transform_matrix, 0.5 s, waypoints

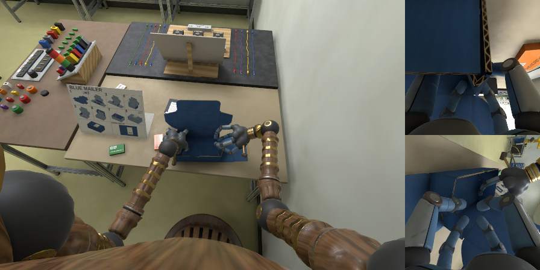R 591 6 101, -11 84 -53, 63 47 62, 38, tips 0 -31 173, 26 0 172, 0 27 172, -25 0 171. L 609 231 50, 62 5 -78, -62 64 -46, 46, tips 0 34 179, 39 -1 179, 0 -32 178, -35 0 179. Base. Camera 100 11 1019, 49 8 -87, 16 -99 0
right matrix: -0.768 0.632 -0.110 0.591 0.267 0.471 0.841 0.006 0.583 0.616 -0.530 0.101; gripper: 0.038; thumb: 0.000 -0.031 0.173; index: 0.026 0.000 0.172; middle: 0.000 0.027 0.172; ring: -0.025 0.000 0.171
left matrix: -0.474 -0.621 0.625 0.609 -0.769 0.637 0.050 0.231 -0.429 -0.457 -0.779 0.050; gripper: 0.046; thumb: 0.000 0.034 0.179; index: 0.039 -0.001 0.179; middle: 0.000 -0.032 0.178; ring: -0.035 0.000 0.179
base: 0.000 0.000 0.000

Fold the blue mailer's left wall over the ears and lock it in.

right matrix: -0.770 0.629 -0.106 0.592 0.267 0.469 0.842 0.006 0.579 0.620 -0.529 0.103; gripper: 0.078; thumb: 0.000 -0.055 0.182; index: 0.044 0.000 0.179; middle: 0.000 0.044 0.179; ring: -0.050 0.000 0.180
left matrix: -0.474 -0.620 0.625 0.608 -0.768 0.638 0.050 0.231 -0.430 -0.457 -0.779 0.049; gripper: 0.045; thumb: 0.000 0.034 0.178; index: 0.039 0.000 0.179; middle: 0.000 -0.031 0.178; ring: -0.034 0.000 0.178
base: 0.000 0.000 0.001
